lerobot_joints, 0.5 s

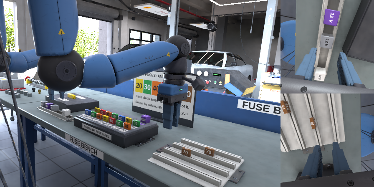R joints 17 -1 109 0 -108 -109, 407 -315 979, 0 0 -100, -100 -3 0, 24. L joints 25 -6 109 1 -103 -113, 370 349 953, 0 -1 -100, 100 3 0, 44. Torso joints 840. Base. Camera -115 -655 1176, 73 66 -18, 68 -73 5
{"right_j1.pos": 17.0, "right_j2.pos": -1.4, "right_j3.pos": 109.4, "right_j4.pos": 0.0, "right_j5.pos": -107.9, "right_j6.pos": -108.9, "right_grip.pos": 25, "left_j1.pos": 25.1, "left_j2.pos": -5.5, "left_j3.pos": 108.9, "left_j4.pos": 0.7, "left_j5.pos": -103.5, "left_j6.pos": -113.1, "left_grip.pos": 46, "t1.pos": 839.5, "forward.pos": 0.0, "left.pos": 0.0, "turn_left.pos": 0.0}

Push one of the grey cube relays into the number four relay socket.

{"right_j1.pos": 16.9, "right_j2.pos": -1.4, "right_j3.pos": 109.4, "right_j4.pos": -0.1, "right_j5.pos": -107.9, "right_j6.pos": -108.9, "right_grip.pos": 25, "left_j1.pos": 27.8, "left_j2.pos": -5.5, "left_j3.pos": 103.9, "left_j4.pos": 0.3, "left_j5.pos": -98.3, "left_j6.pos": -116.0, "left_grip.pos": 46, "t1.pos": 839.5, "forward.pos": 0.0, "left.pos": 0.1, "turn_left.pos": 0.0}
